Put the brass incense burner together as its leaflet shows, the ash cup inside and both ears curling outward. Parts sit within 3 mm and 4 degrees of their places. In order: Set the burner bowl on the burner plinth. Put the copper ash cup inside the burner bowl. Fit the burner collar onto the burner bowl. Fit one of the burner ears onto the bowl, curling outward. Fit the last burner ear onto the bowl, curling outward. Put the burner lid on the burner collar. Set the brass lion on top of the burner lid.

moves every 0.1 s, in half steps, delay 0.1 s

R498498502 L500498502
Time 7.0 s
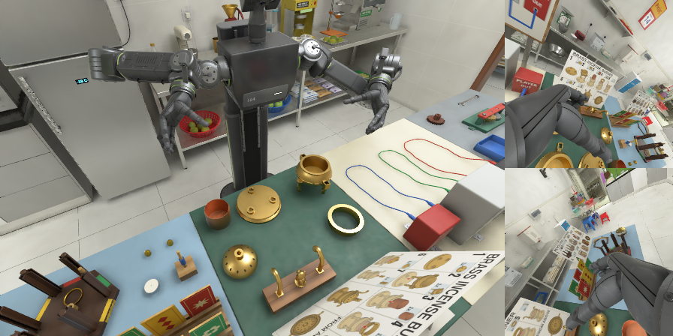C544 R462582363556537426417526450081t513490603i518589604m503590605r489590602l476588586e390568436 L572590394412526460453469582081t513510603i518411604m503411605r489410602l476412586e620623483

R498494502 L500496502
R498486502e500486500 L500486502e500488500
R501472504e500472498 L498472502e500474500
R501456504e502456498 L499456504e500458500
R501442504e502444500 L499442504e499446496
R498432502e502436502 L501432504e501438494
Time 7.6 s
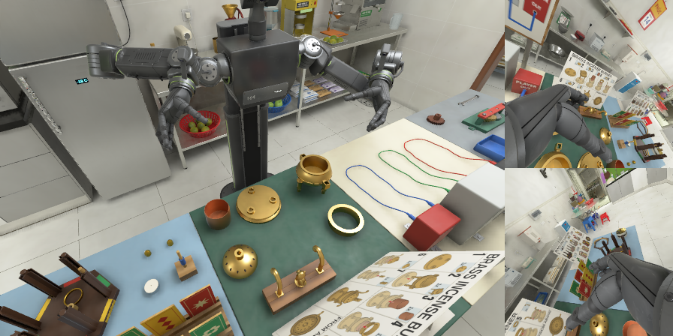C544 R462577363556537426417526450081t513490603i518589604m503590605r489590602l476588586e390563436 L572586394412526460453469582081t513510603i518411604m503411605r489410602l476412586e620618483

R498432502e502436502 L500432502e501438494
R498436502e500440500 L500436502e499440496
R498440502e500442498 L500440502e500442500
R500438502e500440498 L500438502e500440500
R501438504e502440500 L500438502e500440500
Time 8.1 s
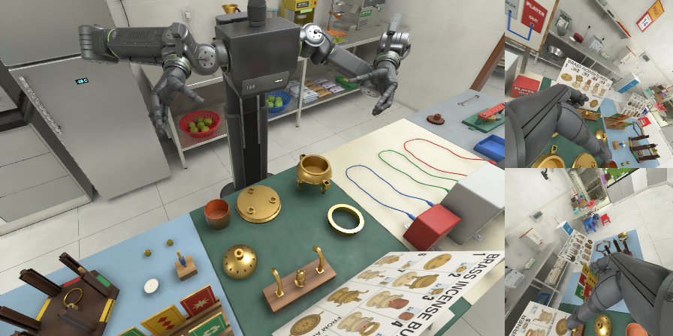C544 R462565363556537426417526450081t513490603i518589604m503590605r489590602l476588586e390551437 L572573394412527460453469582081t513510603i518411604m503411605r489410602l476412586e620606482

R501442504e502442500 L498442502e500444500
R499444504e500444500 L498444502e500446500
R498444502e500444500 L499446504e498446500
R498442502e500444498 L501444504e498444500
R498440502e500442498 L501442504e500442500
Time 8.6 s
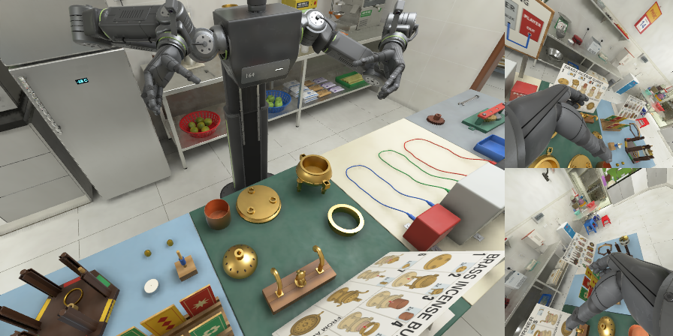C544 R462555363556537426417526450081t513490603i518589604m503590605r489590602l476588586e390542437 L572563394412526460453469582081t513510603i518411604m503411605r489410602l476412586e620597482

R499442504e500442498 L500442502e500442500
R501444504e500442498 L500442502e500442500
R501450504e500446498 L500450502e499448504
R500462502e499456496 L500462502e499458504
hold
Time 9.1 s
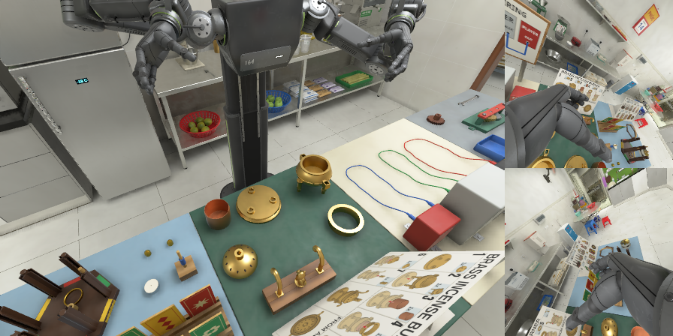C544 R462543363556537426417526450081t513490603i518589604m503590605r489590602l476588586e390529436 L572552394412526460453469582081t513510603i518411604m503411605r489410602l476412586e620584483

hold
hold
L499496504
hold
hold
hold
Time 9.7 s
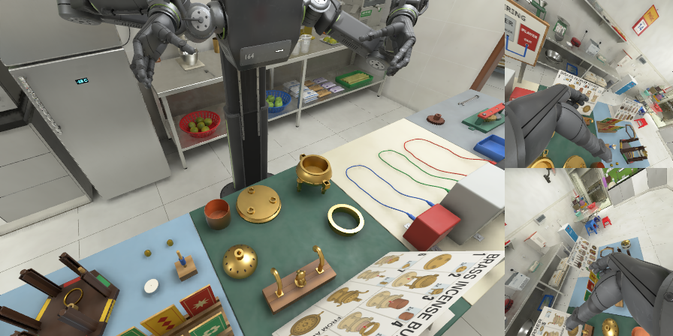C544 R462541363556537426417526450081t513490603i518589604m503590605r489590602l476588586e390527436 L572550394412526460453469582081t513510603i518411604m503411605r489410602l476412586e620583483

B500499500
L500498502 B501493502
B502481507
B504468512
B506456515
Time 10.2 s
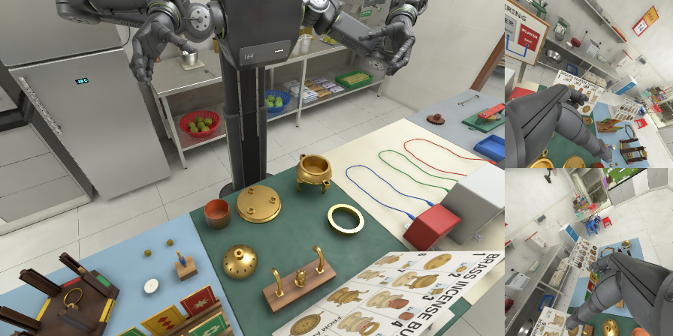C544 R462540362556537426417525450081t513490603i518589604m503590605r489590602l476588586e388527434 L572550394413526459452469582081t513510603i518411604m503411605r489410602l476412586e618582482

B507448517
B508443520
B508442520
B507445519
B506452517
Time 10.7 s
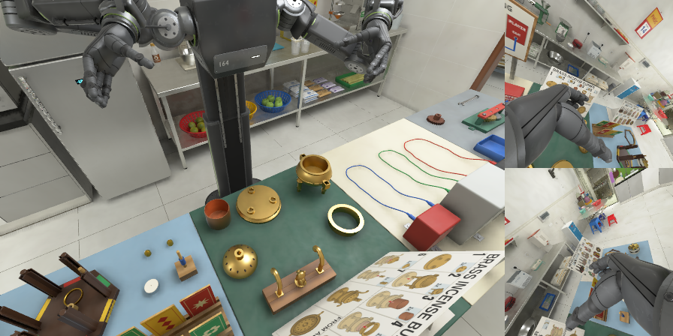C544 R445541343562537430421526444081t513490603i518589604m503590605r489590602l476588586e366527409 L552550382416527453446469578081t513510603i518411604m503411605r489410602l476412586e592582474

B505461514
B503474509
B501488504
hold
hold
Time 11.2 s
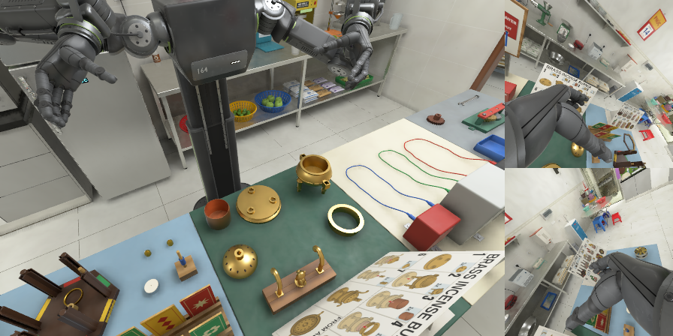C544 R438541333564537433423526441081t513490603i518589604m503590605r489590602l476588586e359527399 L543550376418527450444469576081t513510603i518411604m503411605r489410602l476412586e582582472

hold
R496500499
hold
hold
hold
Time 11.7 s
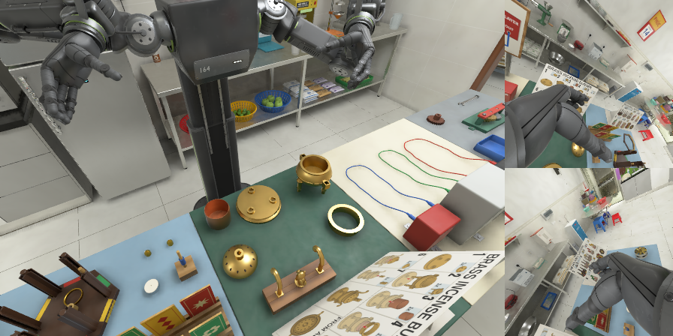C544 R439541334564537433423526441081t513490603i518589604m503590605r489590602l476588586e359527399 L544550377418527450444469576081t513510603i518411604m503411605r489410602l476412586e582582471

hold
hold
hold
hold
hold
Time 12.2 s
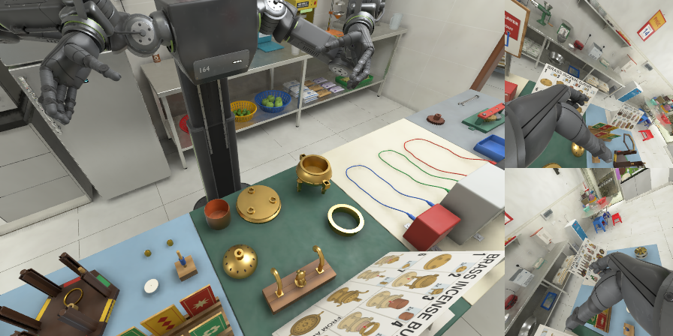C544 R439541334564537433423526441081t513490603i518589604m503590605r489590602l476588586e359527399 L545550377418526450444469576081t513510603i518411604m503411605r489410602l476412586e582582471

hold
Lr500506501l500501500
Li501500500m501500500r500528499l501515506
Li502500500r501552479l504541500
Lm502500500r502547457l506552479
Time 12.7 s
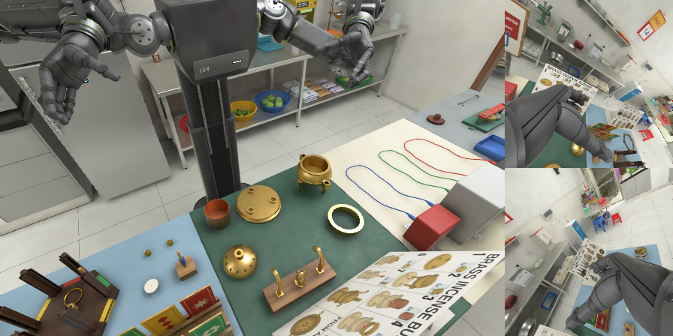C544 R439541334564537433423526441081t513490603i518589604m503590605r489590602l476588586e359527399 L545550377418526450444469576081t513510603i518411604m504411605r490429603l477422590e582582471

Lr500526460l504536462
Lr500505475l501514466
Lr501500493l500500482
Ll500500494
Lr501500498
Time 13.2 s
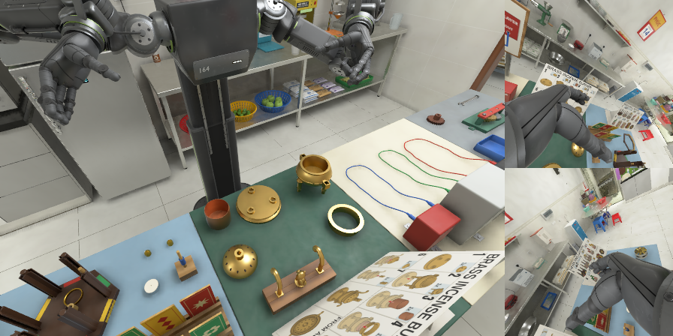C544 R439541334564537433423526441081t513490603i518589604m503590605r489590602l476588586e359527399 L544550377418527450444469576081t513511603i520411604m505411605r491467558l481467551e582582471

Rr500495501l500499500 Ll501500499
Ri501500500m501500500r500472498l501485506
Ri502500500m502500500r501448478l504459500
Rr502454460l506448479
Rr501475459l504464462
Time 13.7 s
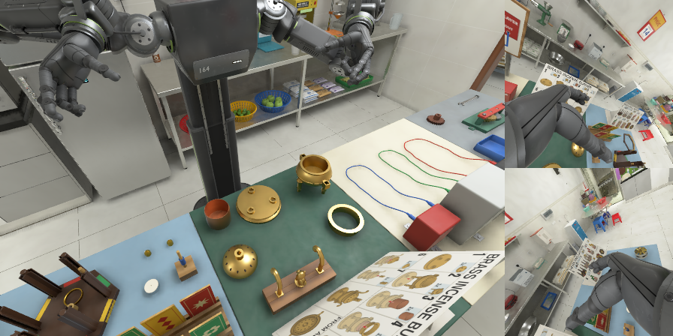C544 R439541334564537433423526441081t513490603i519589604m505590605r491539582l481546585e359527399 L544550377418527450444469576081t513511603i520411604m505411605r492467556l482467550e582582471

Rr501494477l501486466
Rl500500482
Rr500500496l501500494
R499500504502498498500t500505501i500492501m500495500 L502506502500498498500t500495501i500508501m500505500
R499502504505496495500t500510501i500487501m500489500e495502507 L505520497501494494500t500490501i500513501m500511500
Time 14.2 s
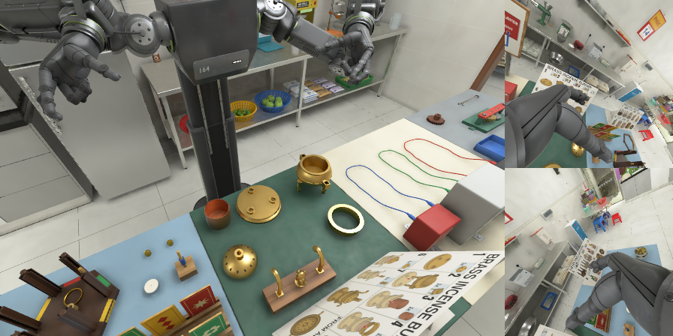C544 R439541334564537433423526441081t513491604i520587605m505589605r492534557l482533550e359527399 L545550377418527450443469576081t513509604i520413605m505412605r492467556l482467550e582582471

R499504506510492492500t500512501i500486501m500488500r500500499e492496518 L510542492501486487500t500488501i500512500m500512500
R500510508519488486500t500513500i500489500m500488500e488486531 L517566484502478479500t500494500i500504500m500505500
R500512510524484480500t500512500i500489500m500488500e487478544 L522586479502472473500t500495500i500502500m500505500
R501514512531482475500t500512500i500490500m500488500e484478549 L525600476503468469500t500490501i500505501m500505500r500499499
R499516515533480472500t500511500i500496500m500488500 L526610478505464466500t500498500i500501500m500501500
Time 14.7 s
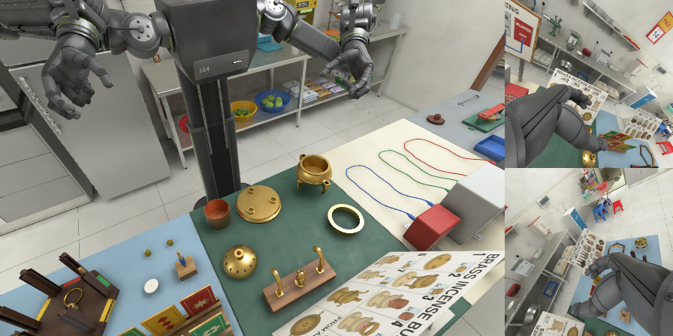C544 R440543335573538443432541439046t513510605i520566606m505569605r492534556l482532550e357525405 L548563373429537440430476567058t513496605i520426606m505425605r492466556l482467550e581586474

R499516515536478469500t500504500i500495500m500495500 L523614485504462464500m500501500
R499518515536476469500t500503500m500496500 L519616494506464464500m500499500
R501518512536476469500i500498500 L513612505506466462500
R501520514535476472500t501516496i500492498m500491497r500500498l500501499 L508610517509470459500
R503520514535478472500t500502500i500499500m500499500r500500499l500501500 L502608526509470457500
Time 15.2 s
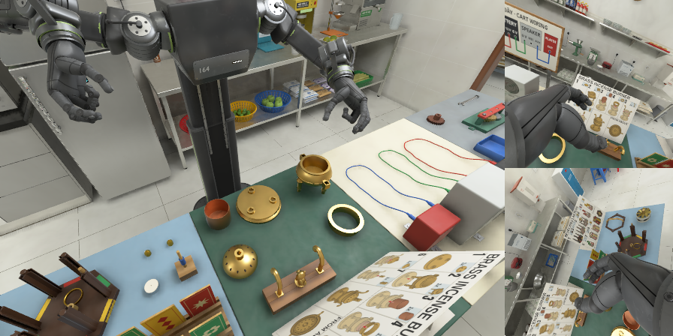C544 R440547338587533464452567444029t513519604i520560605m505560605r492534556l482533550e354526412 L553586371456554428413494549059t513496604i520425605m505425605r492466555l482467550e576595478

R503520514535478472500 L496606538511472457500e467542526
R503520514536478469500r500500501 L490602545511472457500e465542528
R503522514536476469500l500499500 L485596552511474457500e465540528
R503522514536476469500 L480588558513476456500e461542527
R505522513536476469500 L476578560513480456500e432564535
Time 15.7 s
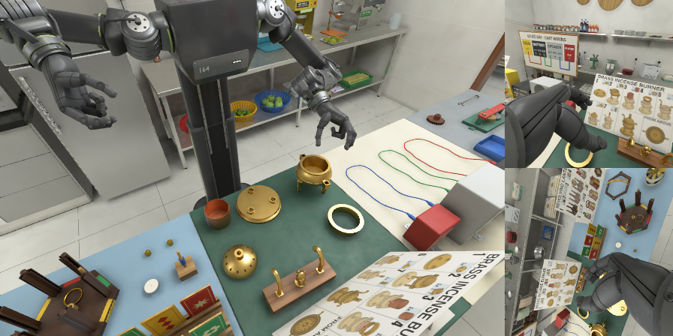C544 R441551341596522483473585455031t513518605i520561606m505561605r492534556l482533550e352530412 L553604378484567427407515534059t513497604i520425605m505424605r492466555l482467550e571601482

R505522511537476471500 L473570565514480454500e400582547
R505522511536476469500 L470564570516482453500e376588558
R503522514534476470500 L466560577516482453500e371576565
R503524514534478470500 L462556580519482455500e380558567
R505524515534484470500 L457552583519482455500e386544570
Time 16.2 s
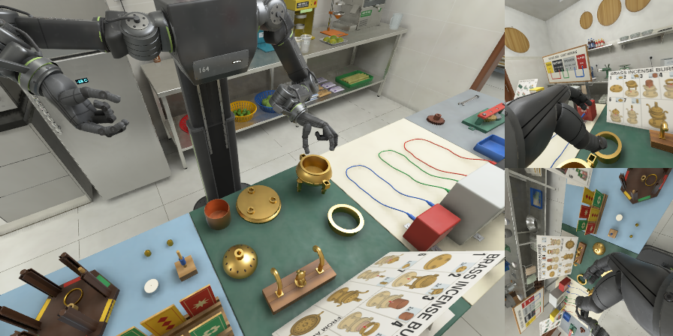C544 R442555344600501504500598478031t513517605i520561606m505561605r492534556l482532550e352537408 L547619392517574435413542525059t513497604i520425605m505424605r492466555l482467550e549617494

R508526517536490468500 L453548584518484453500e389530572
R508528519538498467500 L447542585520488453500e388520578
R506530519537502465500 L442538589522492452500e386508585
R507530521537506465500 L438536591523492454500e379496590
R507530523537506465500 L441538587523492454500e382488585
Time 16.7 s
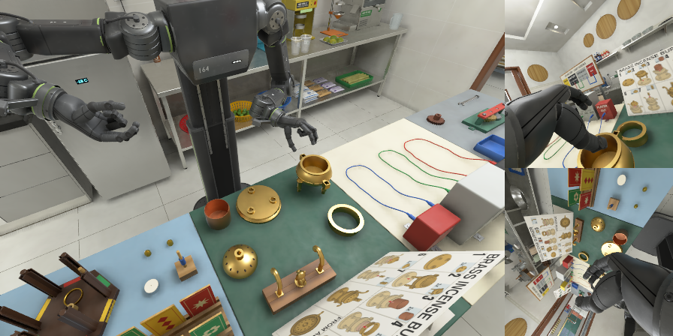C544 R443560346598479505521598500031t513517605i520561606m505561605r492534556l482532550e352539407 L539626407543573446426562526059t513497604i520425605m505424605r492466555l482467550e532621506

R507530521537508465500 L454540572521492456500e398484566
R507532521537508465500 L470542550520494461500e423488542
R508532519537508465500 L487538525517496467500e449492519
R510532518535508466500 L498528509511498477500e468498505
R510530518537506465500
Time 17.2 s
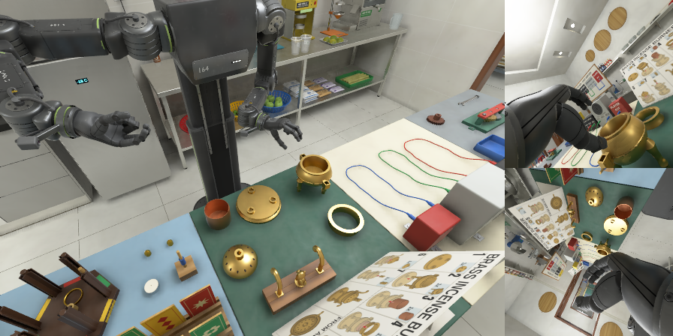C544 R444566350589455490546585524031t513517605i520561606m505561605r492534556l482532550e352542407 L533634419564564458445577533059t513497604i520425605m505424605r492466555l482467550e513619518

R508530519537506465500 L502508502
R508530519537506465500
R508530519537508465500
R509530521537508465500
R509530521537508465500 L502500502
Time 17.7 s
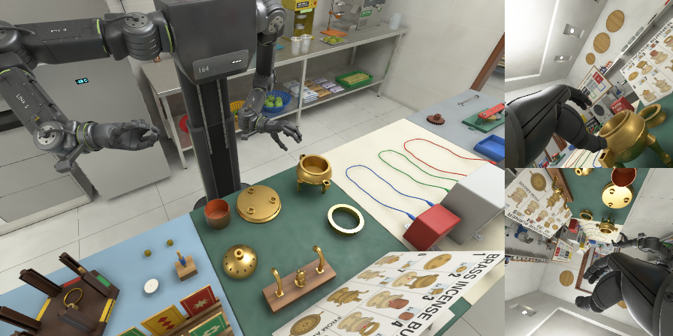C544 R445571352576441475564566540031t513517605i520561606m505561605r492534556l482532550e353545405 L533635419566563459447578533059t513497604i520425605m505424605r492466555l482467550e512619518

R511530520537508465500
R510530518537508465500
R511530520538508467500
R509530521538510469500
R509532523541512474500
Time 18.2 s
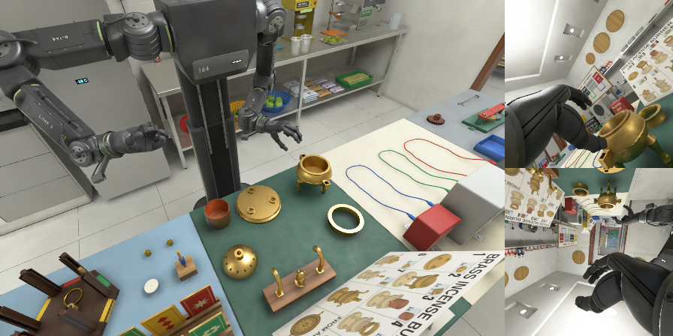C544 R446576355559434455579537549031t513517605i520561606m505561605r492534556l482532550e355548401 L533635419566563459447578533059t513497604i520425605m505424605r492466555l482467550e512619518

R509534523545514480500
R509534523546514486500
R509534525546514486500
R509532525546514488500
R509534525548516485500
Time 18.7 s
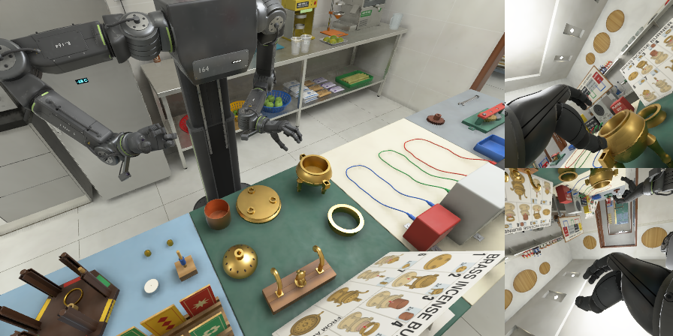C544 R447584358544446429587508548031t513517605i520561606m505561605r492534556l482532550e357552397 L533635419566563459447578533059t513497604i520425605m505424605r492466555l482467550e512619518

R509534523548516487500
R509534523548516485500
R509532521548514487500
R511532520548514485500
R509532521548514485500
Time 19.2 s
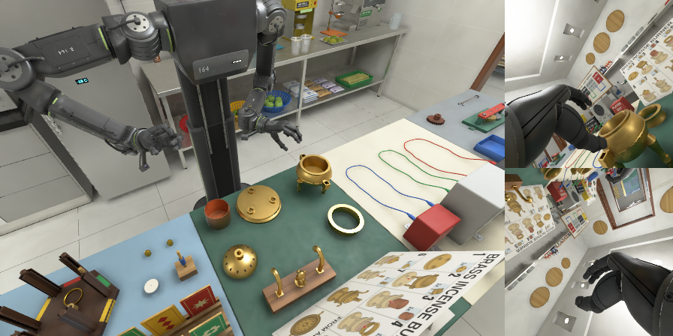C544 R448592362531469410592485537031t513517605i520561606m505561605r492534556l482532550e359555394 L533635419566563459447578533059t513497604i520425605m505424605r492466555l482467550e512619518

R511532520546516486500
R508530519546516488500
R510530518546516488500
R508530519548514487500
R508530519548514485500
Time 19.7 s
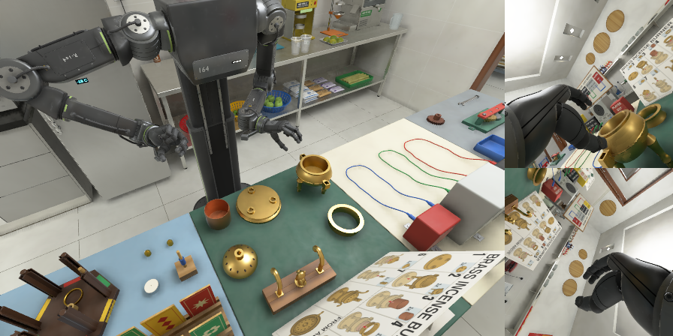C544 R450599365520496402592467520031t513517605i520561606m505561605r492534556l482532550e362560391 L533635419566563459447578533059t513497604i520425605m505424605r492466555l482467550e512619518

R508532517548514485500
R508534517548512485500
R508540519548508485500
R509546521548502485500
R507550521550496485500
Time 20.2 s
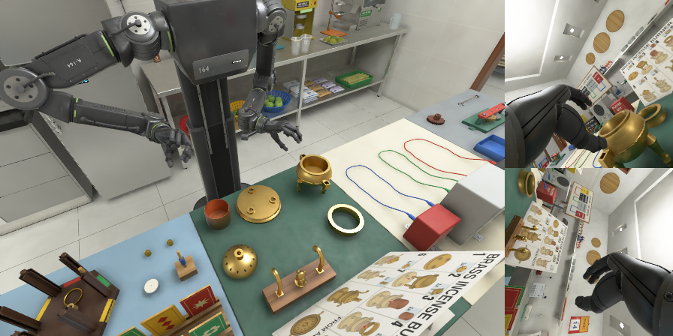C544 R451606367514524404590455502031t513517605i520561606m505561605r492534556l482532550e364563389 L533635419566563459447578533059t513497604i520425605m505424605r492466555l482467550e512619518

R506552519550494485500
R506554519550492485500
R506556519550494485500
R506556519550494485500
R506556519550494485500
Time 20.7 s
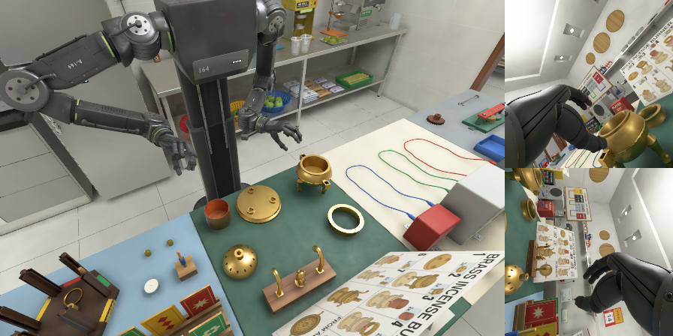C544 R452618371521552417584448489031t513517605i520561606m505561605r492534556l482532550e364564389 L533635419566563459447578533059t513497604i520425605m505424605r492466555l482467550e512619518

R506558519550492485500
R506562517550492485500
R506566517550492485500
R508568517550494485500
R507564513550494485500
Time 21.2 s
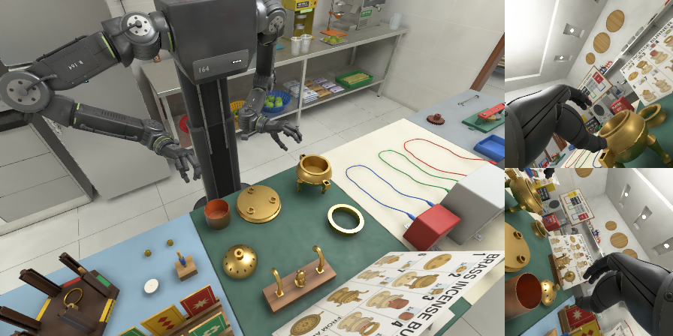C544 R454632376533575443579445473031t513517605i520561606m505561605r492534556l482532550e364565388 L533635419566563458447578533059t513497604i520425605m505424605r492466555l482467550e512619518

R506552509542494487500
R505532505529496492500
R503516505
hold
hold
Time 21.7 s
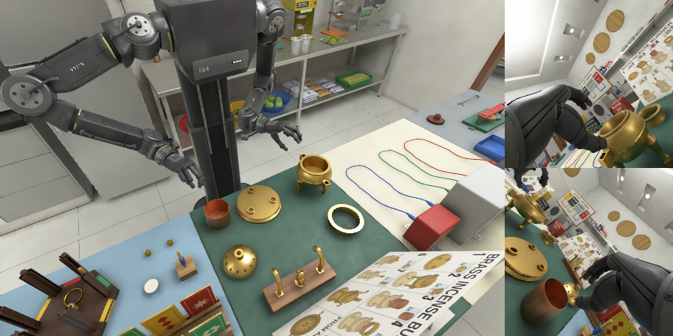C544 R454639377539582459576446464031t513517605i520561606m505561605r492534556l482532550e365566387 L533635419566563459447578533059t513497604i520425605m505424605r492466555l482467550e512619518

hold
hold
hold
hold
R503498503 L503500503
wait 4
R502510502511498495500
R504520499525496492500
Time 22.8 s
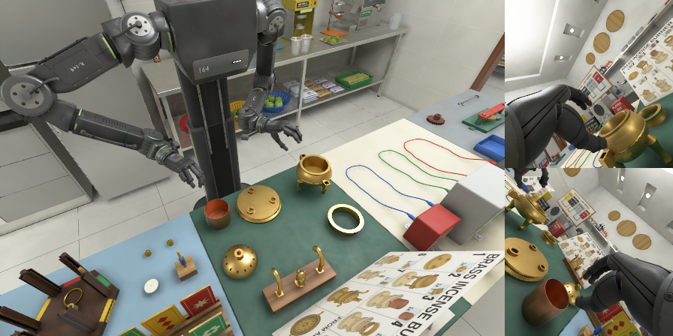C544 R455639377539582459576446464031t513517605i520561606m505561605r492534556l482532550e365566387 L533635419566563458447578533059t513497604i520425605m505424605r492466555l482467550e512619518

R505526497531496491500
R505522497527496492500
R504514499517498494500
hold
R500502502
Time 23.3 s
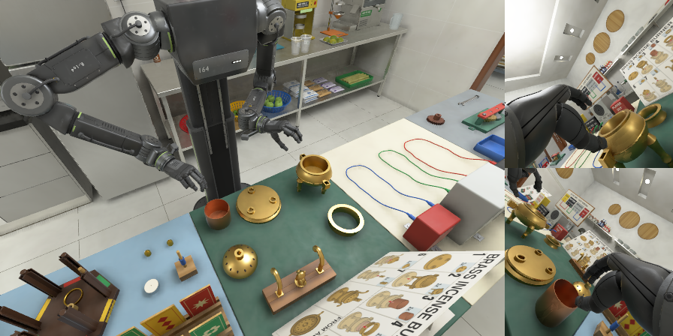C544 R456644377544586474574448458031t513517605i520561606m505561605r492534556l482532550e366566387 L533635419566563459447578533059t513497604i520425605m505424605r492466555l482467550e512619518

hold
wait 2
L505516497502500500500e489502496
L512532491e489504488
L519550484
L524560480
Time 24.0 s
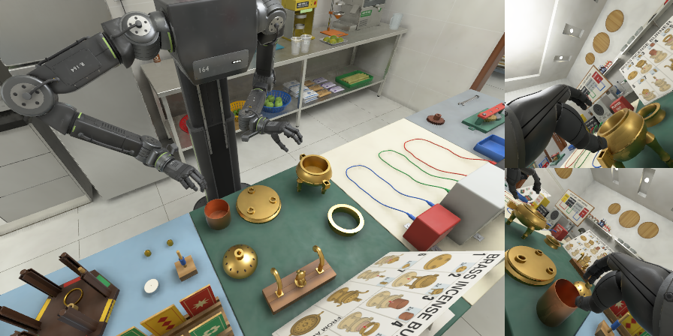C544 R455644377545586474574448457031t513517605i520561606m505561605r492534556l482532550e366567387 L534638418566563459447578534059t513497604i520425605m505424605r492466555l482467550e511620517

L528562479
L531562481
L529552483
L524544487
L521534491
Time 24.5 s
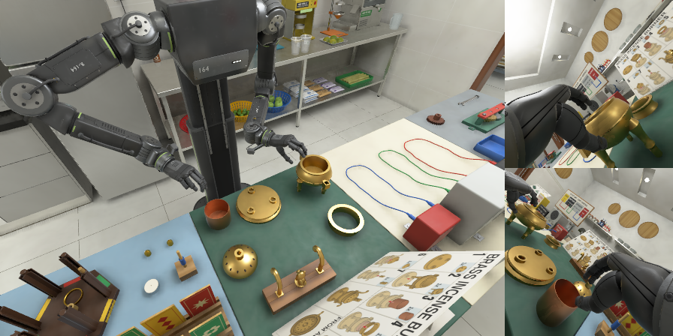C544 R456644377545586474574448457031t513517605i520561606m505561605r492534556l482532550e366566387 L539649414566563459447578534059t513497604i520425605m505424605r492466555l482467550e514622512

L515528495
L512518497
hold
hold
hold
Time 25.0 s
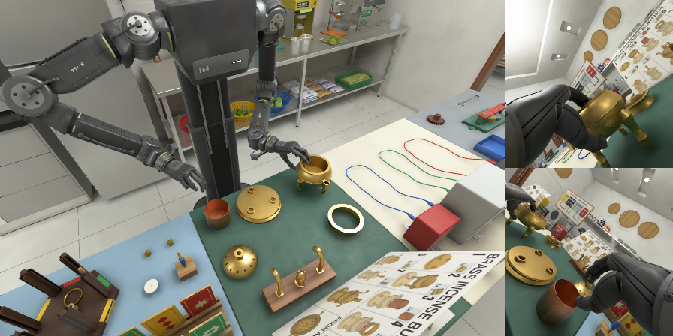C544 R456644377545586474574448457031t513517605i520561606m505561605r492534556l482532550e366567387 L542654412566563459447578534059t513497604i520425605m505424605r492466555l482467550e515622510

L500500502
hold
Lt500497500i500503500m500503500
Lt500495500i500505500m500505500
Lt500495500i500505500m500505500
Lt500495500i500505500m500505500
Lt500495500i500505500m500505500
Lt500496500i500505500m500505500
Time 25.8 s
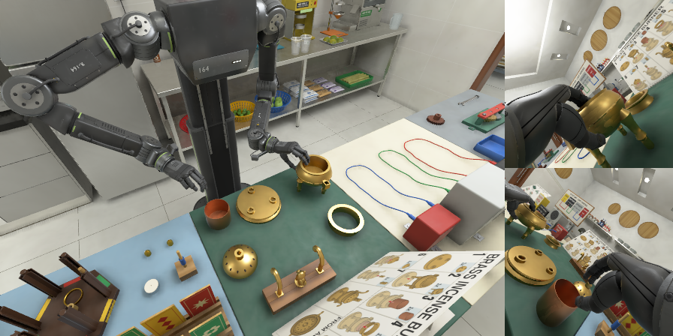C544 R456644377545586474574448457031t513517605i520561606m505561605r492534556l482532550e366567387 L542654412566563459447578534049t513491604i520431605m505430605r492466555l482467550e515622510

Lt500496500i500505500m500505500
Lt500496500i500505500m500505500
Lt500496500i501500500m500505500
Lt500496500i500499500m500505500
Lt500496500m500505500
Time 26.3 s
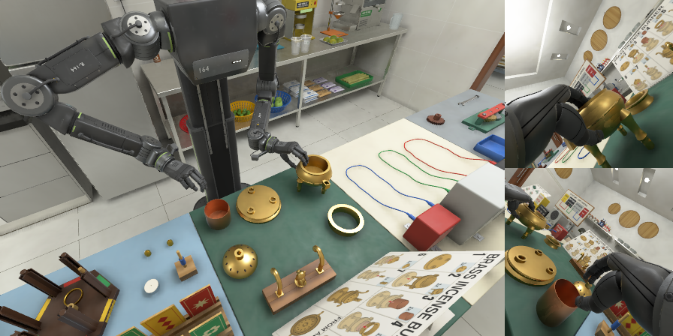C544 R456644377545586474574448457031t513517605i520561606m505561605r492534556l482532550e366566387 L542654412566563459447578534036t513485604i520436605m505438605r492466555l482467550e515622510

Lt500496500m500505500
Lt500499500m500505500
Lt500494499i500504500m500503499
Lt501481495i499510498m500508496r500500498l500500498
Lt503470489i499516497m499514494
Lt503468487i499516496m499515493r500500498
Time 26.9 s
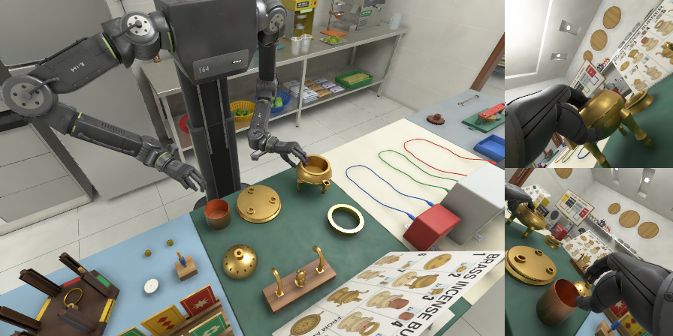C544 R456644377545586474574448457031t513517605i520561606m505561605r492534556l482532550e366567387 L542654412566563459447577534028t513481604i519438605m506444605r492466554l482467549e515622510

Lt503468487i499515497m499516493r500500498l501500498
Lr500500498
Lr500500498l500500498
Lt504468487r499500498l500500498
hold
Lr500500498l500500498
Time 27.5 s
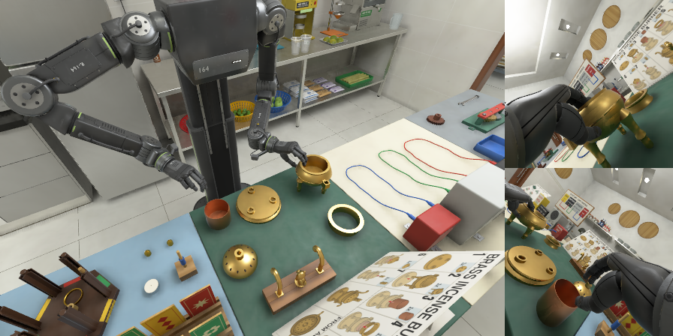C544 R456644377545586474574448457031t513517605i520561606m505561605r492534556l482532550e366567387 L542654412565564459446577534025t513480604i519440604m505445604r492466549l482467545e515622510

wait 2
L502490502r500499498l500499499
L500480500
L496462499
L489448496
L483448498497508497500t504466486i499510498m500513494r499499499l500499500
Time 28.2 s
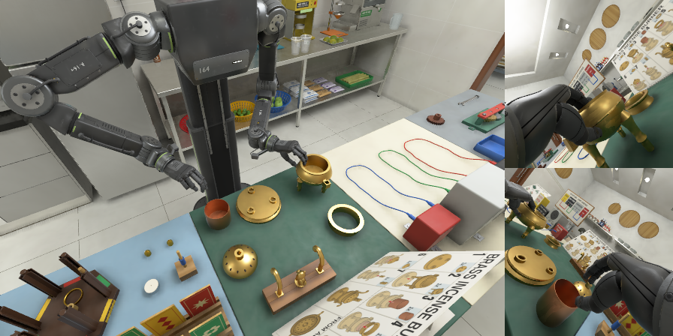C544 R456644377545586474574449457031t513517605i520561606m505561605r492534556l482532550e366567387 L541650412565565460445576535025t513482604i519442604m505447604r492465547l482466543e514622511

L479452498497518497500
L477464499497530497500
L477470497497538497500
L474478495497542497500
L472480492498544498500
